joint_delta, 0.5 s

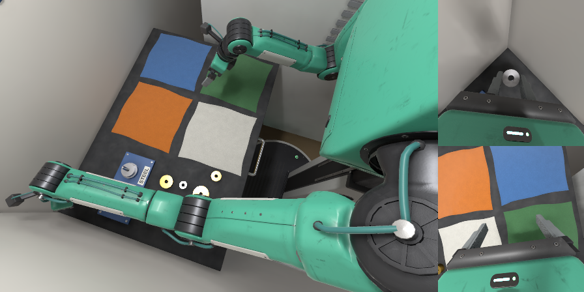R joints -2 10 -21 122 0 -92 23, 476 -165 949, 43 1 -90, 1 -100 -1, 110. L joints 35 10 1 60 -7 -72 34, 757 422 903, 36 28 -89, 62 -78 1, 37. Torso joints 827. Base. Camera 276 290 1606, 10 -28 -96, -94 -35 0

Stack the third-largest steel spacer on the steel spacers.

R500500500500500500500500 L401493474721558405394463 B500500500
